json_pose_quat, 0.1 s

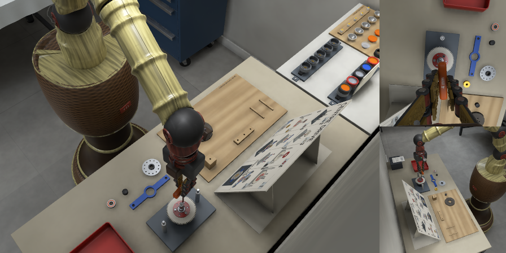R 672 -212 204, 0 -1 -100, -100 0 0, 15. Base. Camera 908 -507 1039, -34 45 -83, 79 61 1
{"arm": {"position": [0.672, -0.212, 0.204], "rotation": [0.004, 0.708, -0.706, 0.000], "gripper": 0.015}, "base": [0.000, 0.000, 0.000]}

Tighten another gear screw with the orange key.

{"arm": {"position": [0.671, -0.212, 0.202], "rotation": [0.002, 0.486, -0.874, 0.003], "gripper": 0.000}}
